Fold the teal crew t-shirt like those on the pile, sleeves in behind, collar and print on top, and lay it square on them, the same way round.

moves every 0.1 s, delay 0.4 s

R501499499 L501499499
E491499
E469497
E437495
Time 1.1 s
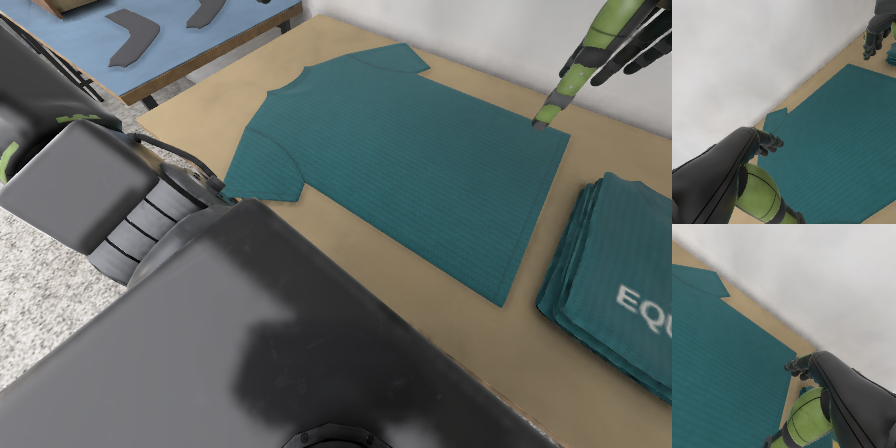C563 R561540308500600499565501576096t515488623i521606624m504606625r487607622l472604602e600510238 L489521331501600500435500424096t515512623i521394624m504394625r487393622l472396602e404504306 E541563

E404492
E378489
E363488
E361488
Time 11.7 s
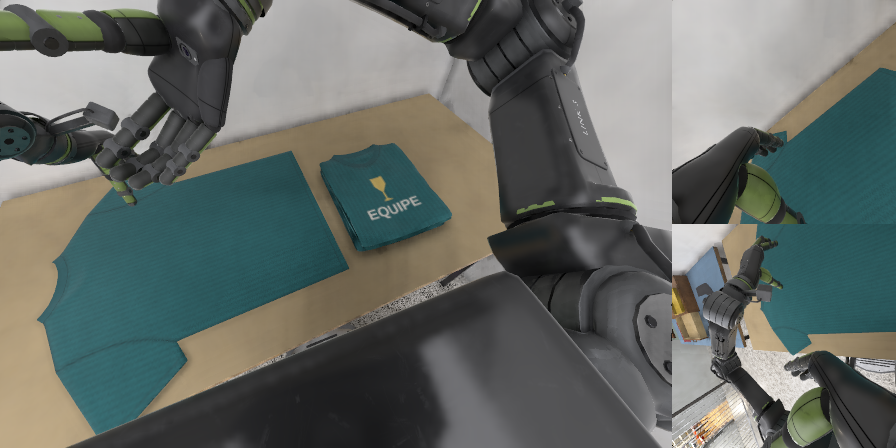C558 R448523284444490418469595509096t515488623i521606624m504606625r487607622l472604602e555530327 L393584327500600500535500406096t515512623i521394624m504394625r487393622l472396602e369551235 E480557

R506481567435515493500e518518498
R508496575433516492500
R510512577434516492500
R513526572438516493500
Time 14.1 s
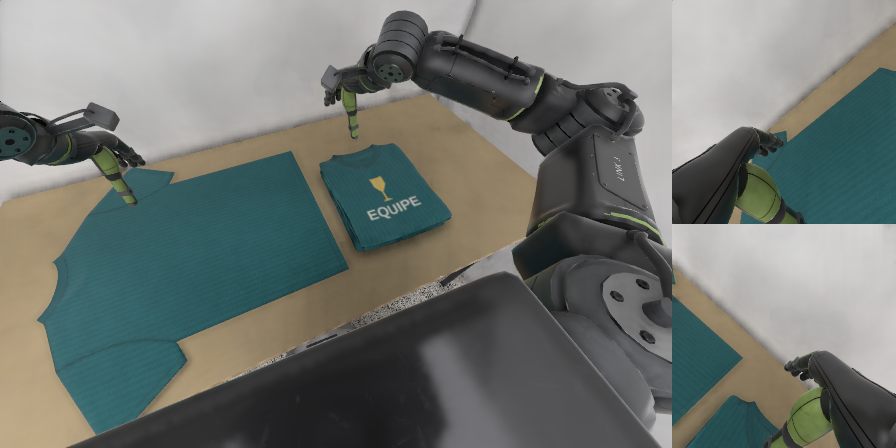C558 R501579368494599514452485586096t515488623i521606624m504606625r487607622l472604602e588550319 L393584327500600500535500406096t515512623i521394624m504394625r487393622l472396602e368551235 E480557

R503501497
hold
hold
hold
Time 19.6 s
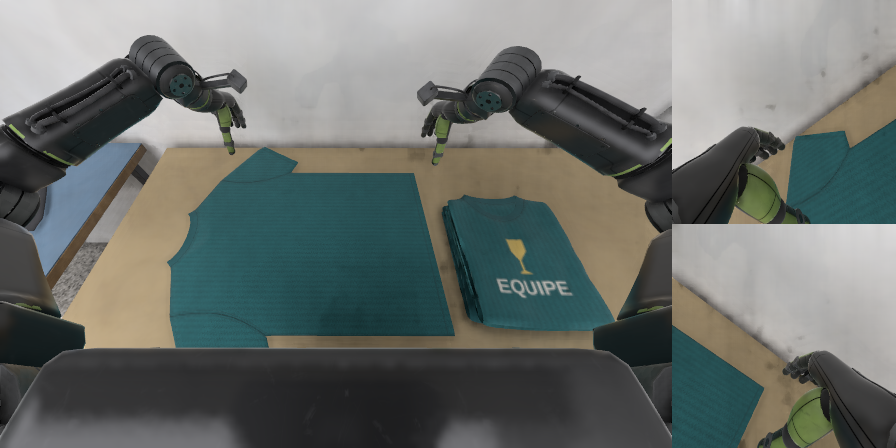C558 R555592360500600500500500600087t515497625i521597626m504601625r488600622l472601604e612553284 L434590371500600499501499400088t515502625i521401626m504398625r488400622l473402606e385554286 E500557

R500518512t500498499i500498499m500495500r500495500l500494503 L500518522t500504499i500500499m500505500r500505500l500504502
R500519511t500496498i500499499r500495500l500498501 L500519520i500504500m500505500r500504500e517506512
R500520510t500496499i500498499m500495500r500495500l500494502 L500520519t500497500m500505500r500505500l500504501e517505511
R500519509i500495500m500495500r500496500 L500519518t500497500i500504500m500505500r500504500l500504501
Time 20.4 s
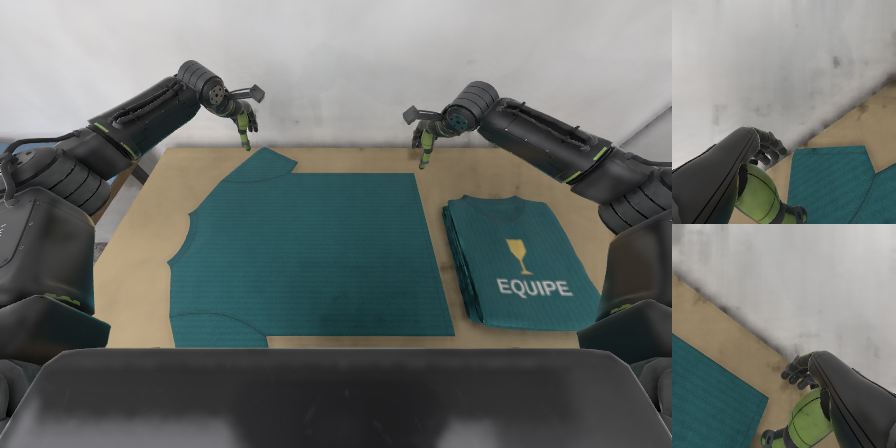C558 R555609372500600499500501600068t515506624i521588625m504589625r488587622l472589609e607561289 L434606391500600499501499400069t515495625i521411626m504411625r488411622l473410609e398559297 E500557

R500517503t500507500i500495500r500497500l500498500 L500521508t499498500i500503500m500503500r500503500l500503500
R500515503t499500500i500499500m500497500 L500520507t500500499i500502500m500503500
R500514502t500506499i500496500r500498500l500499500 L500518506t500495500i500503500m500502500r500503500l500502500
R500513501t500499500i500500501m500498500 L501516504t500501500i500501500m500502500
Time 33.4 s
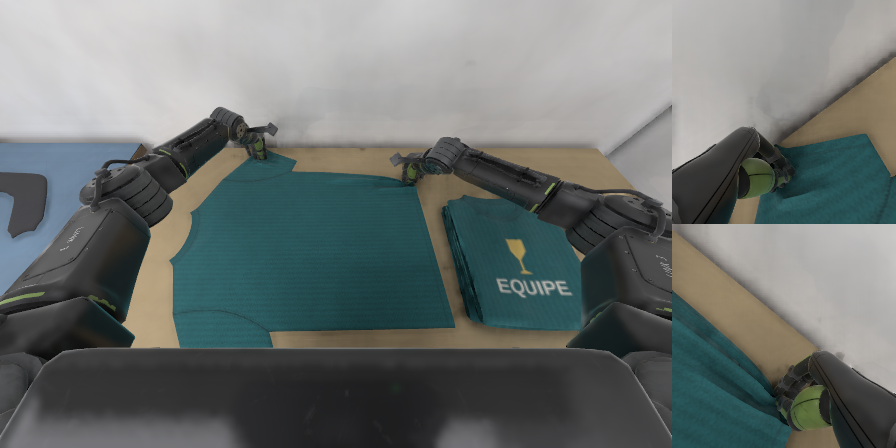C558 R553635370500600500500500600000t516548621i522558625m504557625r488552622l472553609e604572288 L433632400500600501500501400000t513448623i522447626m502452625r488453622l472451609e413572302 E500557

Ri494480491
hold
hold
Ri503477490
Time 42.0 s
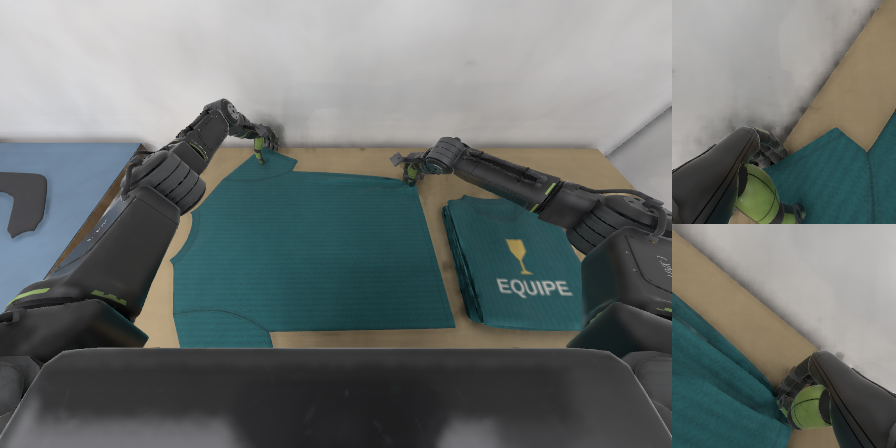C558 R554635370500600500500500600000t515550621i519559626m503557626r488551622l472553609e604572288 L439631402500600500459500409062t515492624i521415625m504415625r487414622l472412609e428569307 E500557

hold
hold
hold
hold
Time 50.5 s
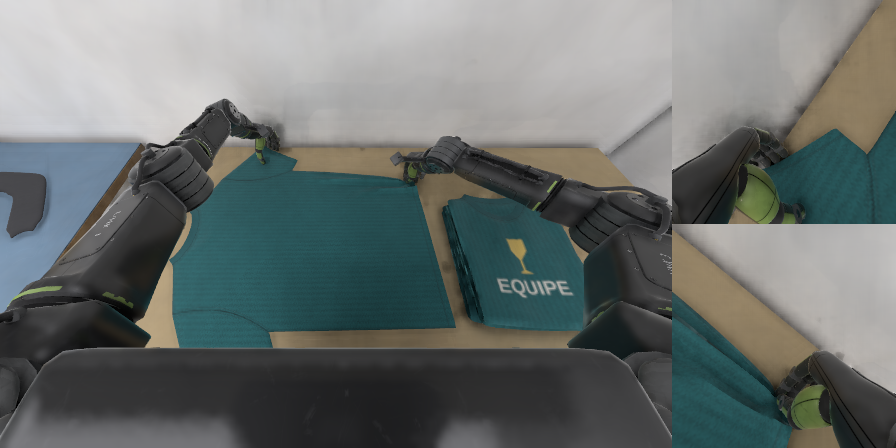C558 R554634370500600500500500600000t515550621i519559626m503557626r488551622l472553609e604571288 L439631403500600500459500409062t515492624i521415625m504415625r487414622l472412609e431568308 E500557

L499502497t501499500i500501500r500504500l500504500
L500502497t501494500i500503500m500502500r500506500l500506500
L499502496t501489500i500506500m500503500
L499502496t502482498i499510499m500505499r500503500l500503500
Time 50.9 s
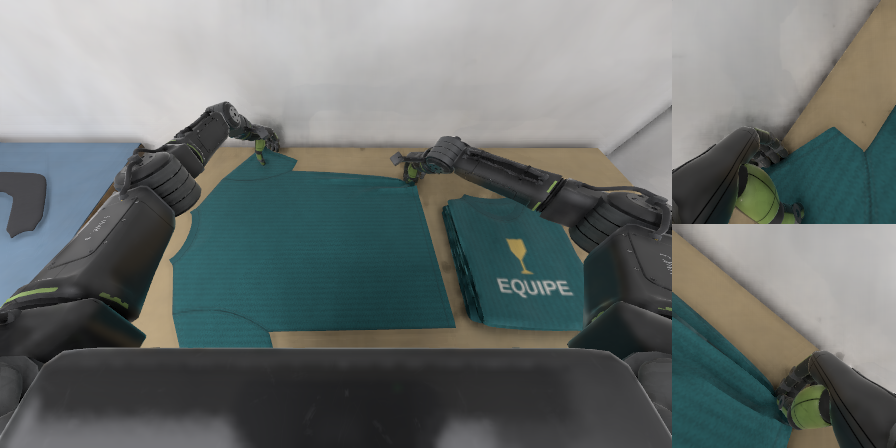C558 R554634370500600500500500600000t515550621i519559626m503557626r488551622l472553609e604571288 L439632402500600501459501409061t514490624i521415625m504414625r487414622l472412609e425569307 E500557

L499502496t502478497i499511499m500507499r500503500l500503500
L499502496501500499500t502482497i500510499m500508499r500506500l500505500
Lt501491499m500507500r500508500l500507500
L499501497t500499500m500505500r500509500l500507500
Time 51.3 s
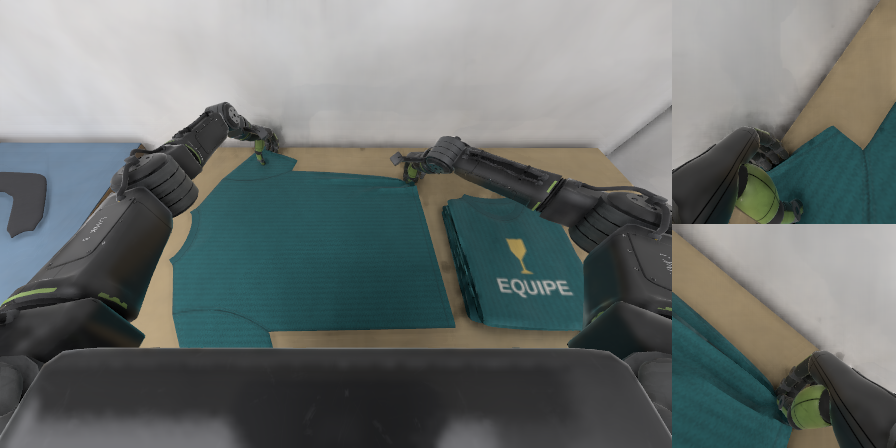C558 R554634370500600500500500600000t515550621i519559626m503557626r488551622l472553609e604571288 L439632402500600500459500409053t515486624i521419625m504417625r487419622l472418609e424569306 E500557

L499501496t499502501i500501500l500505500
L499501495501500500500t499505502i500499501m500501501r500503500l500501500
Lt499509502i500497501r501500500l500498500
L498501496t499511502i500497501r501497500l500496500
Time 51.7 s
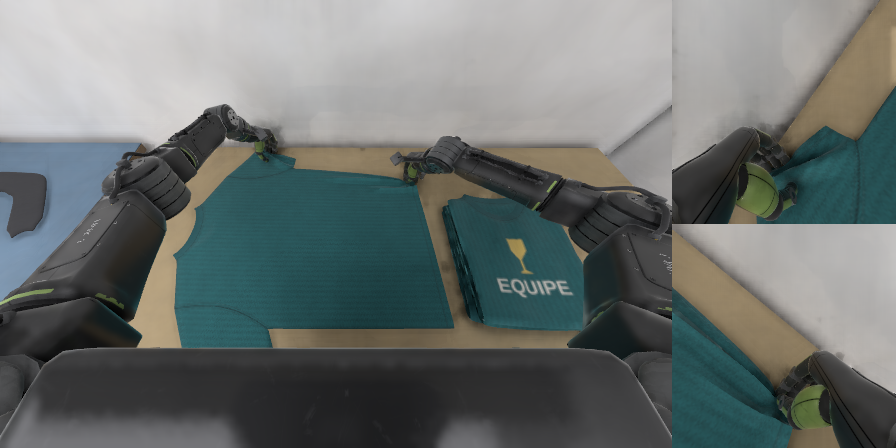C558 R554634370500600500500500600000t515550621i519559626m503557626r488551622l472553609e604571288 L439632401501600501459501409025t516468622i521430624m504425624r487425622l473425609e421570305 E500557

L499502496i500499500m500502500r500499500l500499500
L499502495t500508501m500503500
L498502495501500499500t500503501i500503500m500504500r500504499l500503500
Lt501495500m500501500r500506500l500505500
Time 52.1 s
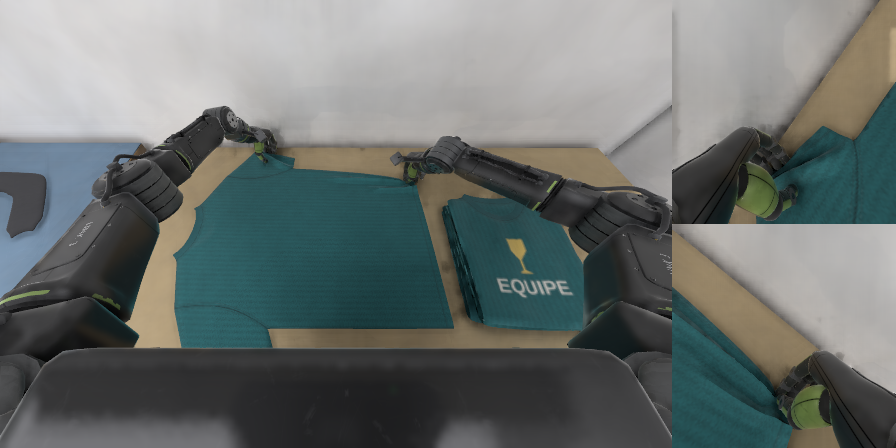C558 R554634370500600500500500600000t515550621i519559626m503557626r488551622l472553609e604571288 L438632400501600502459502409029t515471623i521428625m504426625r487428622l473426609e418571304 E500557

L498503496t501487498i500506499m500502499
L498503495501500500500t502479494i500510497m500505498r500505500l500504500
Lt502482494i500510497m500506498r500504499l500503500
L499501496501500499500t501488496i500507499m500506499r500504499l500503500
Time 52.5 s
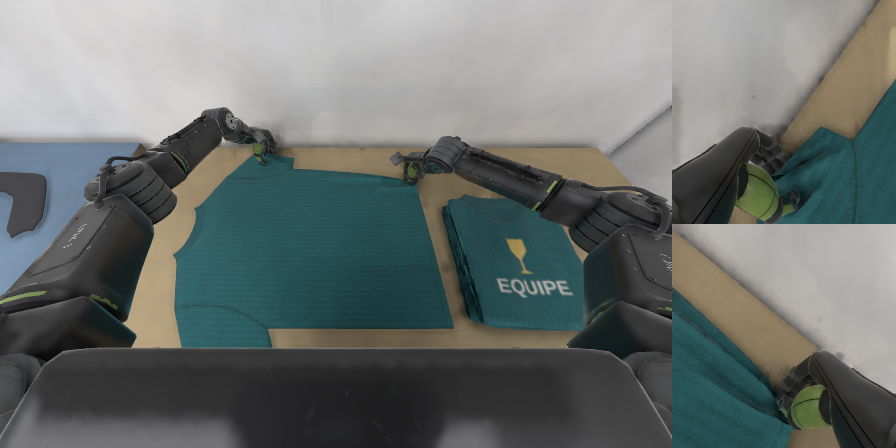C558 R553634370500600500500500600000t515550621i519559626m503557626r488551622l472553609e604571288 L438632399501600503459504409031t515476624i521429625m504429626r487428622l473427609e415571303 E500557

Lr500504500l500503500
L499500496501500499500i500505499m500504499r500504500
L499501496t501494498i499506498m500505499r501506500l500503500
L499501496501500500500
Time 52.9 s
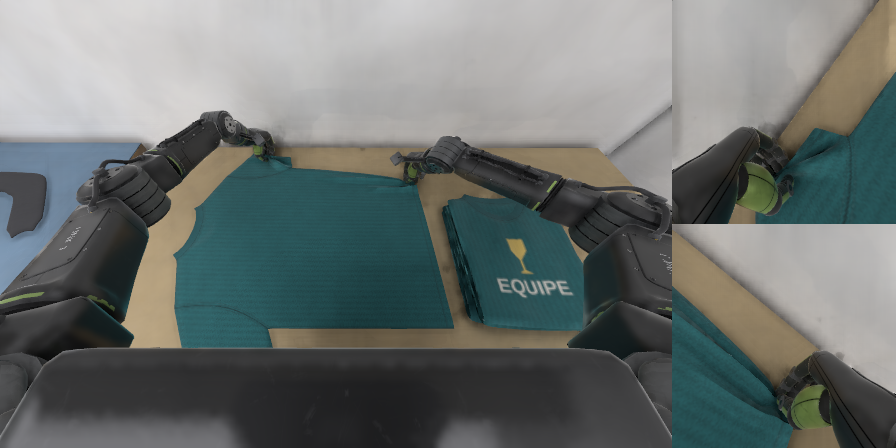C558 R554634370500600500500500600000t515550621i519559626m503557626r488551622l472553609e604571288 L438632399502600505459505409007t517457619i521438623m504432624r487432622l473432609e413571302 E500557

L499501495l500502500
L498501495501500499500t501493498i500507498r500505499l500502500
L498501495m500504499
L499501495501500499500
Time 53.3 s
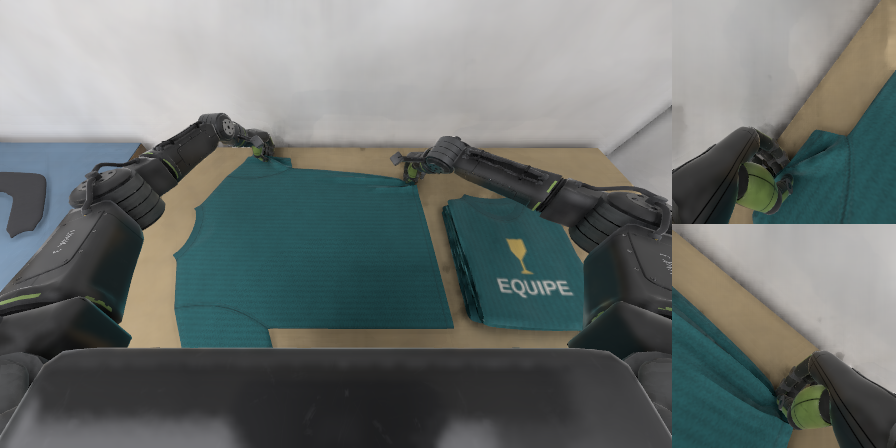C558 R554634370500600500500500600000t515550621i519559626m503557626r488551622l472553609e604571288 L437632398503600507459507409004t516456620i521438624m504435624r487434623l473435609e410572300 E500557

L499501495t501493497i500508498m500505499r500503499l500501500
L499501496501499499500
L499501496r500503499
L499501495501500500500t501492497l500501500
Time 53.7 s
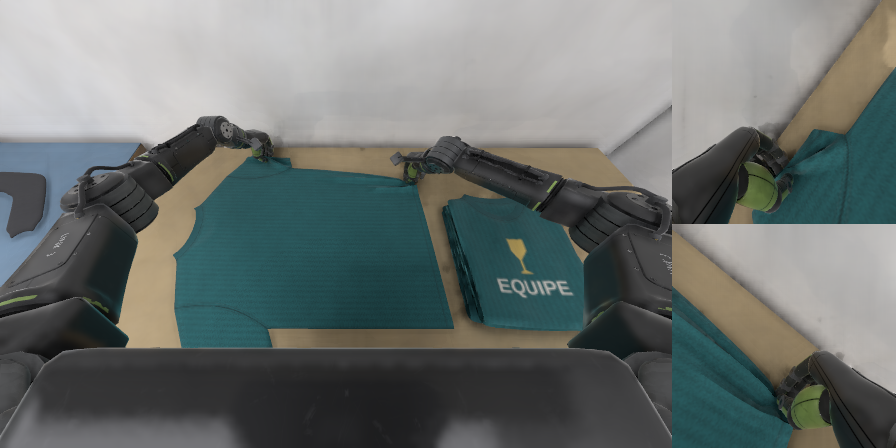C558 R554634370500600500500500600000t515550621i519559626m503557626r488551622l472553609e604571288 L437632397504600509459510409004t516456620i521438624m504435624r487437622l473437609e407572299 E500557

L499501495501500499500i500509498m500506498
Lr501504500
Ll500501500
Lt501491497i500510497m501507498
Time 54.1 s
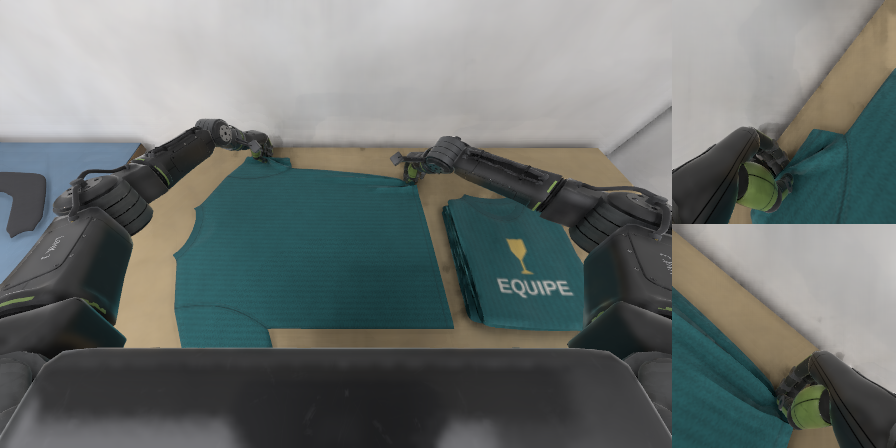C558 R554634370500600500500500600000t515550621i519559626m503557626r488551622l472553609e604571288 L437632396505599511460512409004t516456620i521438624m504435625r487438622l473438609e405573297 E500557

hold
Lr500504499
Lt501490496i499510497m500507498r500505499l500501500
hold
Lr501507497
Ll500501500
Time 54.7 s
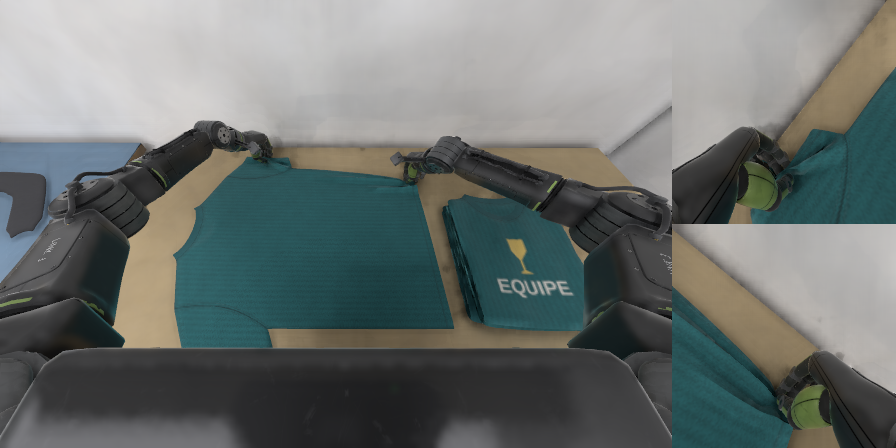C558 R554634370500600500500500600000t515550621i519559626m503557626r488551622l472553609e604571288 L437632396506599513460514409003t516456621i521439625m504436625r487438623l473440609e404573296 E500557

Li500511496m500508497
Lr500503499
hold
Lt501489496
hold
hold
Lt501489495
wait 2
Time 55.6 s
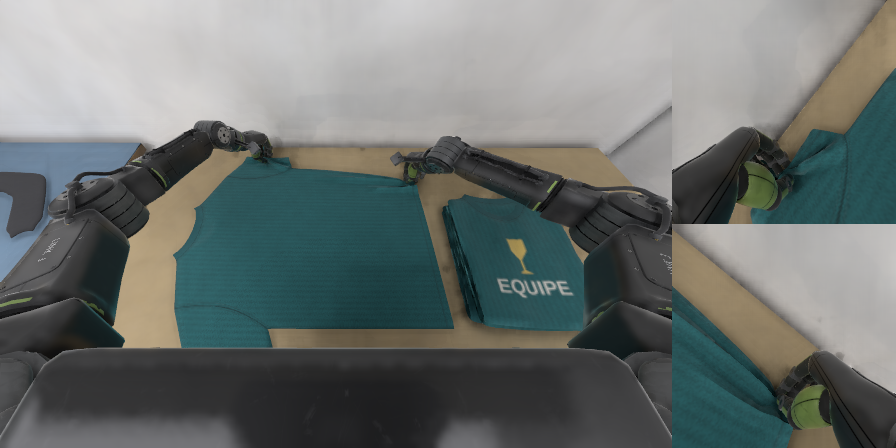C558 R554634370500600500500500600000t515550621i519559626m503557626r488551622l472553609e604571288 L437632396506599512460514409003t516456621i521439625m504436626r487442621l473441609e404573297 E500557

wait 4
R500500498500500500500 L500498496
R500498498501500500500 L500495496500499500500
R500495498502500500500 L500491496501499500500
R500493498502500500500 L500488495501499500500l500501500
R500491497502500500500 L500485494501499500500
R500490498503500500500 L501484493501499499500
R501490498503500500500 L501482492501498499500r500501500
R501490497503500500500 L501480490502498499500e488489495
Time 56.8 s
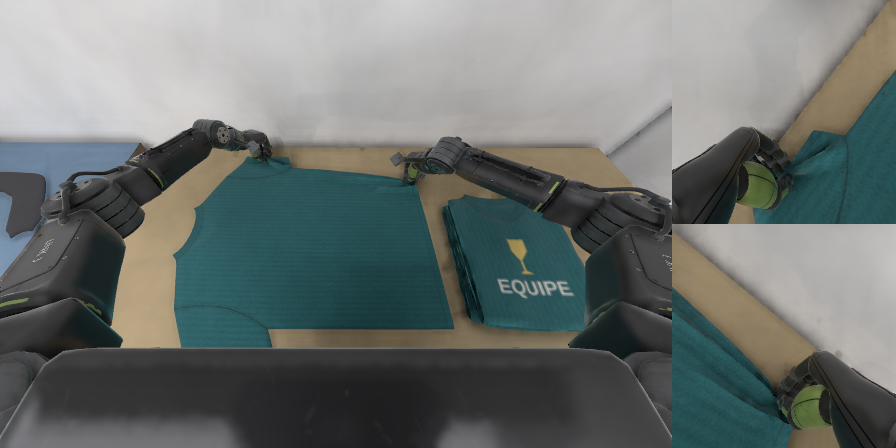C558 R554634370500600502500498600000t515550620i519559626m503557626r488551622l472553609e605571287 L436630395506599513461514409003t516456621i521439625m504436626r487443621l473441609e402572295 E500557

R500489496504500500500 L501477487503497499500r500501500
R500489495504500500500 L501475485503496499500i499510497
R500490493504500500500 L502475481503496498500m500502500r500501500
R500489492505500500500 L501473478504495498500
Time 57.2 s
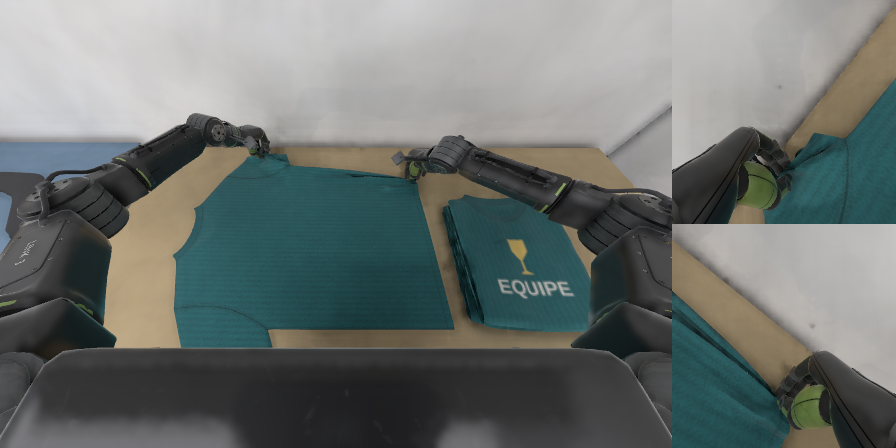C558 R554630369500600505500495600000t515550620i519559626m503557626r488551622l472553609e606570285 L436625393506599515463516409003t514455621i522439625m504435626r488444621l473442609e398570293 E500557

R500490492505500500500 L500477476504494499500t502494498i499508498m500502500r500501500l500501500
R500492493504500500500 L500480476503495499500t500509505i500501501m500502502r500504501l500505500
R500494493504500500500 L501485476503495499500t500508505i500502501r500503501
R500494491505500500500 L501488476504494499500t501505504i500504501m500503501
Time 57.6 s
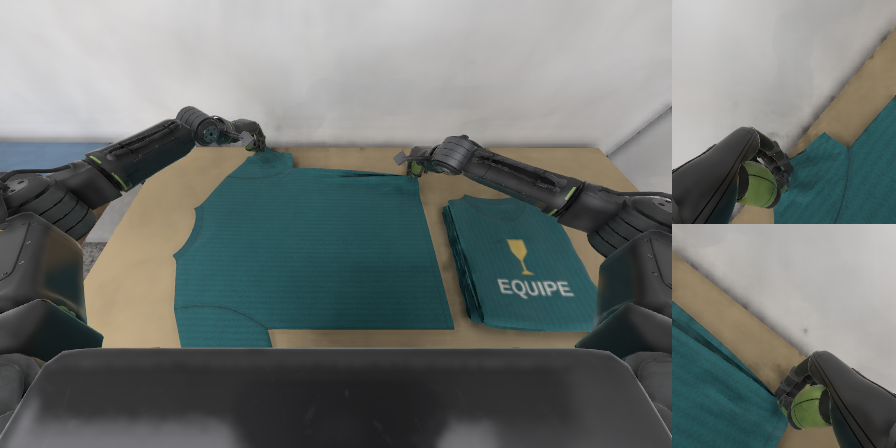C558 R554626368500599511500489599000t515550620i519559626m503557626r488551622l472553609e609569284 L437616388507598520468521408000t515450619i521443624m504443623r488445621l473442609e390565288 E500557

R501495490505500500500 L501490476504495499500i500505500m500505500
L501493484502497499500t501498499i500502499m500502499
R500498498 Lt501488496i499507497m500503499
L500499500t502482493i499509496m500504498
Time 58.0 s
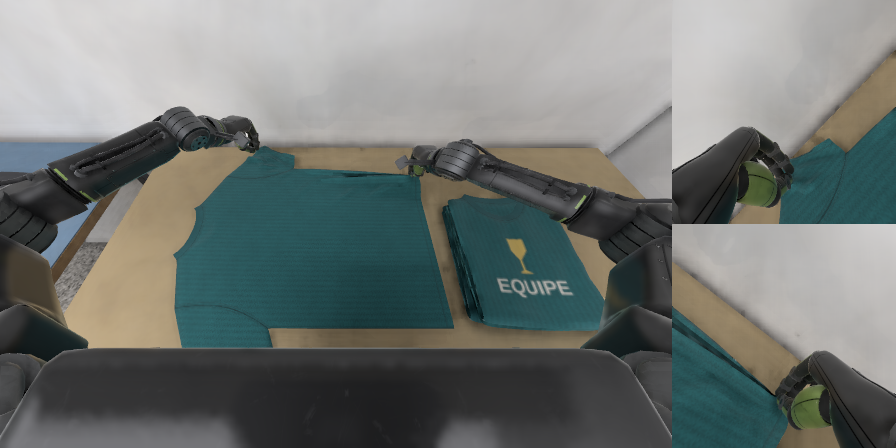C558 R554623366500598518500482598000t515550620i519559626m503557626r488551622l472553609e611570281 L437607378506596526476527407000t514456623i521444625m504445625r488448622l473446609e382564281 E500557

L500499500500500500500t501492498i499505499m500502500
R501499499 Lt501498499i500503499m500501500
hold
Lt501497499
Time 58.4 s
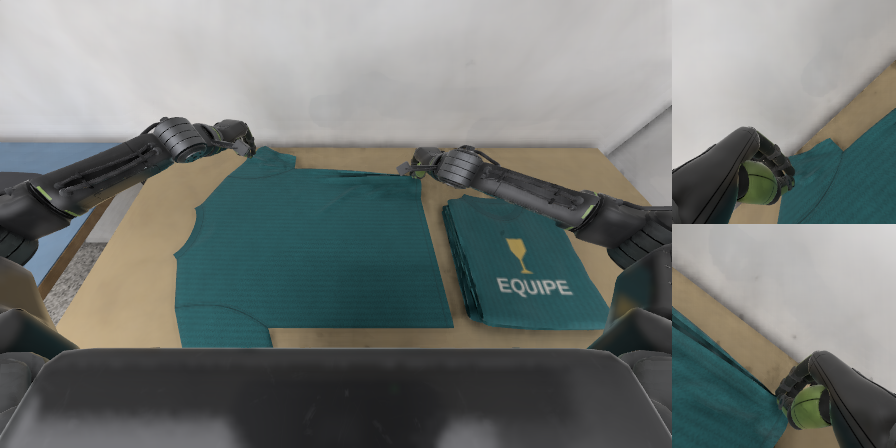C558 R554621364500598522500478598000t515550620i519559626m503557626r488551622l472553609e613570279 L437605372506595530482530407000t515457624i521447625m504448625r488449622l473447609e379565277 E500557

hold
hold
Lt501497499
hold
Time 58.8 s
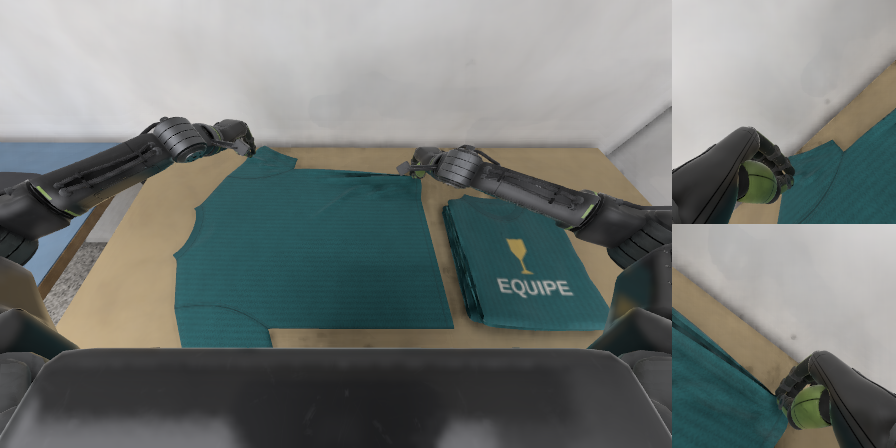C558 R554621364500598522500478598000t515550620i519559626m503557626r488551622l472553609e613570279 L437605372506595530482530406000t515456624i521447626m504449625r488449622l473447609e379564276 E500557

hold
hold
hold
hold
hold
hold
hold
R500499499
hold
hold
hold
hold
hold
hold
hold
hold
hold
hold
hold
hold
hold
hold
hold
Lt500497499
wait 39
L501501505499501500500
L502503512497502501500t501500500i500501500m500499500r500498500l499498500
L502504514497502501500t500506500i500496500m500495500r500494500l499494500
L502504514497502501500t500508500i500495500m500494500r500493500l500495500
L502505513497502501500t500511500i500492500m500491500r500492500l500492500
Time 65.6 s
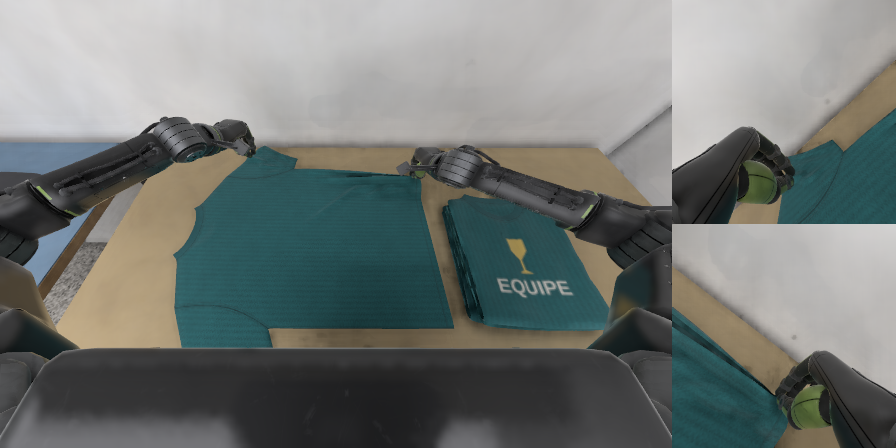C558 R554621364500598522500478598000t515550620i519559626m503557626r488551622l472553609e613570279 L437605372506595530481530406000t514456624i521447625m504449625r488449622l473447609e379564276 E500557

L502504512497502501500t501506500i500496500m500495500
L501505512497502501500t501507500i500494500m500493500r500493500l500493500
L501505512497502501500t500505500i500495500m500494500r500494500l500494500
L502505511498502501500t500506500i500494500m500494500r500494500l500494500
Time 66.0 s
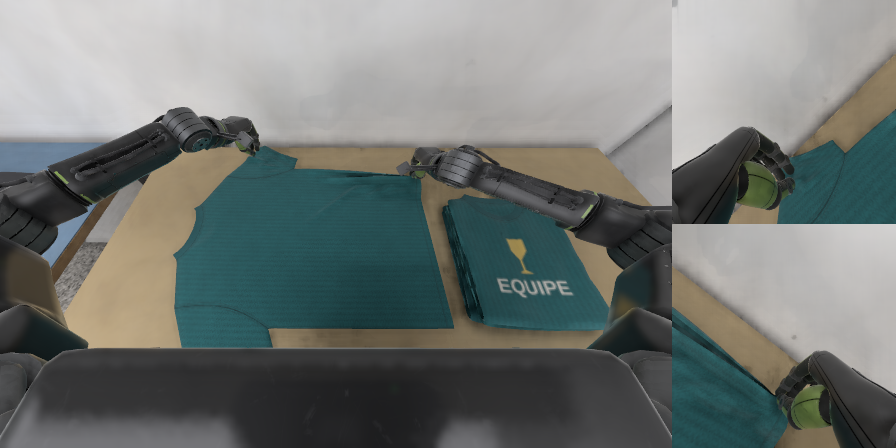C558 R554622364500598522500478598000t515550620i519559626m503557626r488551622l472553609e613570279 L437607379505597524478525406004t514462624i521443625m504444625r488443622l473442609e383564281 E500557

L502504510498502501500t500505500i500495500m500495500r500495500l500494500
L501505510497502501500t500505500i500496500m500496500r500496500
L501505510497502501500t500506500i500495500m500495500r500495500l500495500
L502506509497503501500l500496500
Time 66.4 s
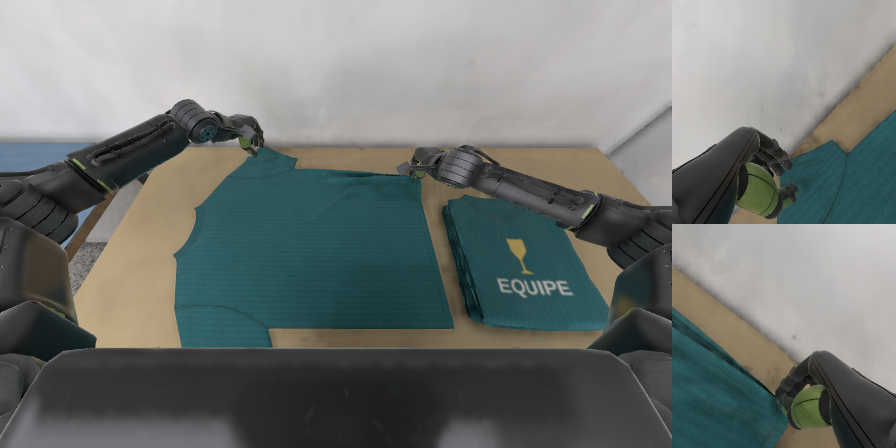C558 R554621364500598522500478598000t515550620i519559626m503557626r488551622l472553609e613570279 L438610384505598519475520405020t515470624i521436625m504435625r488435622l473433609e387564286 E500557

L501505508497502501500t500505500i500495500m500495500r500495500l500495500
L501505508497502501500
L501505507497502501500t500505500i500495500m500495500r500495500l500495500
L501505507498502501500
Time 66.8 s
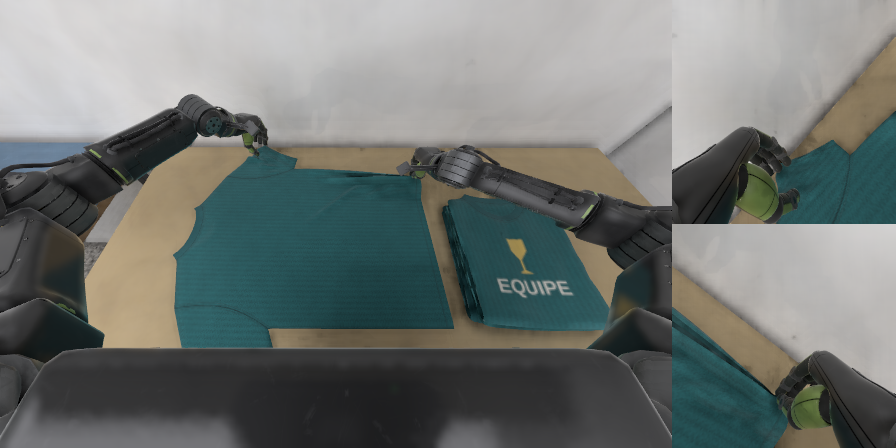C558 R554621364500598522500478598000t515550620i519559626m503557626r488551622l472553609e613570279 L439613389504599515471515406032t515477624i521430625m504429625r488429622l473427609e392565291 E500557

L501505506498502501500t500506500i500495500m500495500r500495500l500495500
L501506506498502501500
L501507506498502501500t500505500i500495500m500495500r500495500l500495500
L501507506498501501500t500504500
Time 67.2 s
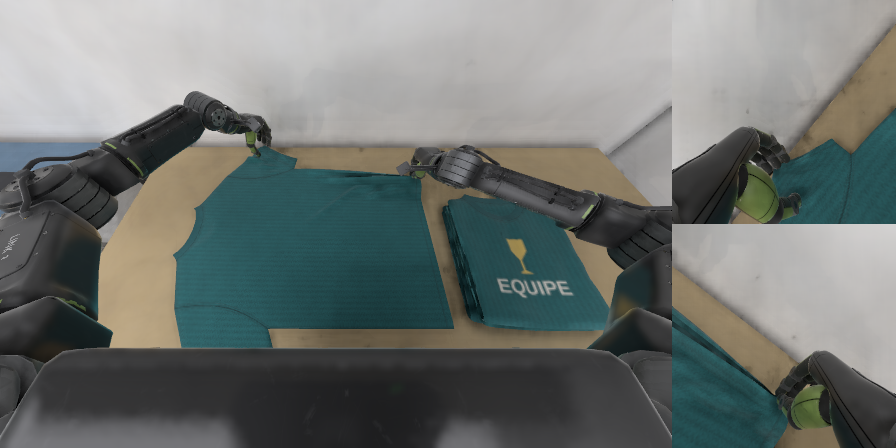C558 R554622364500598522500478598000t515550620i519559626m503557626r488551622l472553609e613570279 L439616392503599510467510406043t515482624i521424626m504424625r488423622l473421609e397565295 E500557

L501506505498501501500t500505500i499495500m501495500r500495500l500496500
L501506505499502501500t500504500i499496500r500496500
L501507505499502500500t500505500i500495500m500495500r500496500l500496500
L501508504498501500500t500505500i500495500m500496500r500496500l500498500
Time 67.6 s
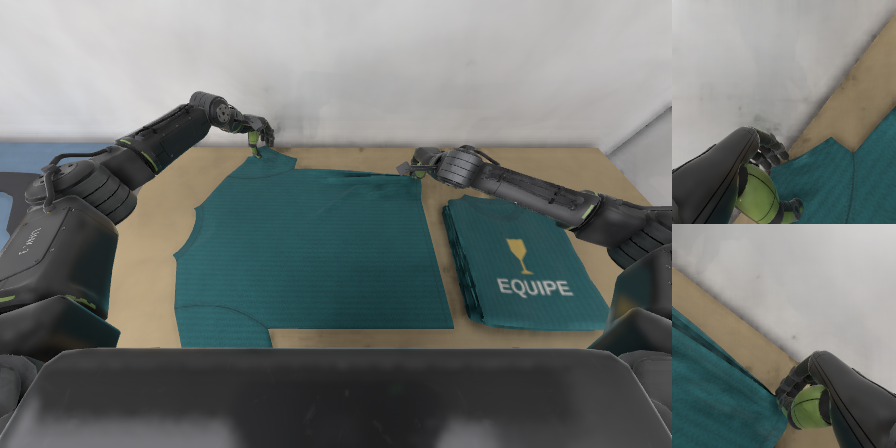C558 R554621364500598522500478598000t515550620i519559626m503557626r488551622l472553609e613570279 L440619395502600506464506407054t515488624i522419626m503418625r487418622l473416609e403566298 E500557

L500508502498501501500t500505500i500495500m500495500r500496500l500496499
L500507501499502501500t500505500i500496500m500495500r500495500l500496498
L500507501499502501500i500497500l500496498
L500508500
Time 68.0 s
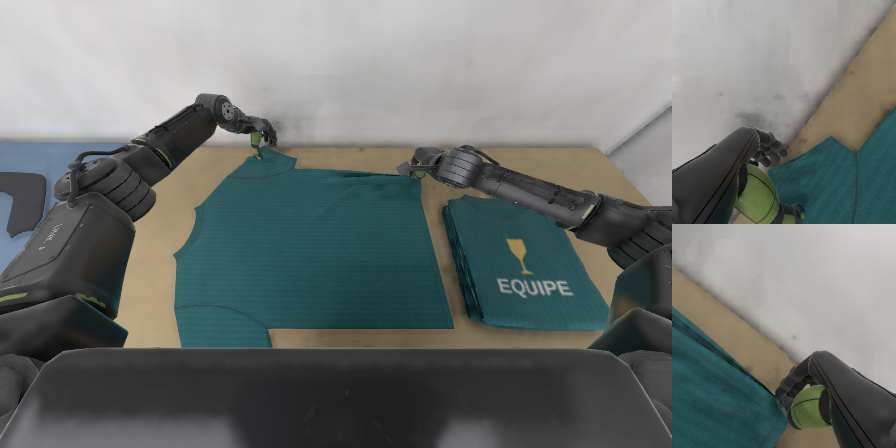C558 R554621364500598522500478598000t515550620i519559626m503557626r488551622l472553609e613570279 L440622398502600503462504408065t515493624i521413626m504413625r487413622l472410609e409567301 E500557

L500508498
L500508498
L500507499
L500504498
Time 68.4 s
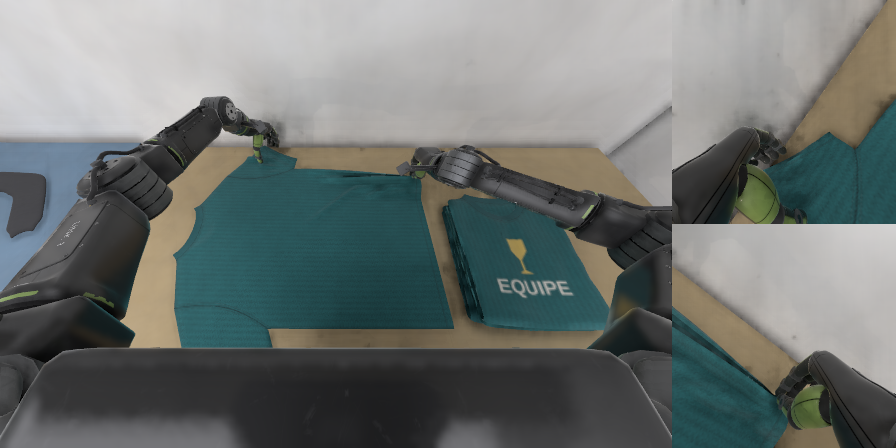C558 R554621363500598522500478598000t515550620i519559626m503557626r488551622l472553609e613570279 L440626399501600501460501408075t514498624i521408626m504408625r487408622l473410609e414569303 E500557

hold
hold
hold
L500500501499500501500
